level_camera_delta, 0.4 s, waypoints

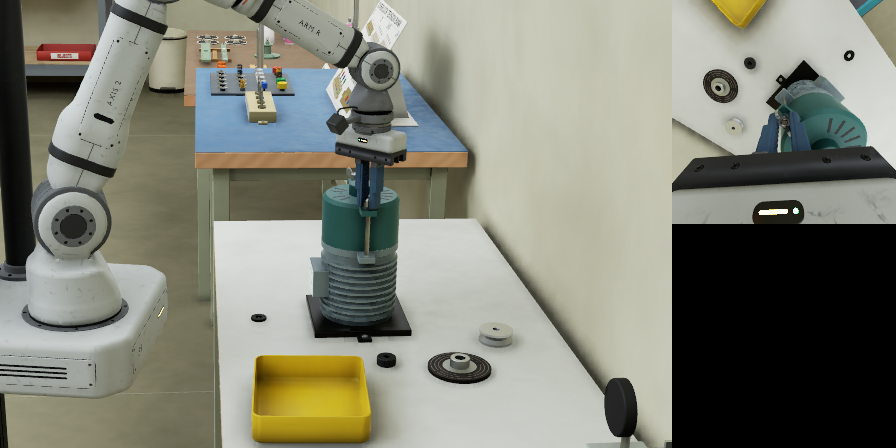R 70 562 1776, 0 100 0, -81 0 59, 14. Base. Camera 1531, 1 32 95, 100 -3 0

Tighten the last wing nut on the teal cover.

R501500500500548500527 B500500499
